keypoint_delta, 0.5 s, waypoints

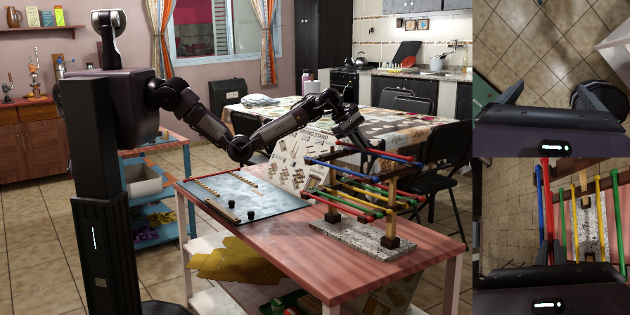R 423 417 1515, 54 83 -14, -75 40 -52, 11. L -764 659 2095, -4 99 15, 93 9 -35, 110. Base. Camera 725, -1 27 96, 100 5 0

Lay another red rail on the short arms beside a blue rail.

R504501488492505491508496503 L500500500500500500500500500
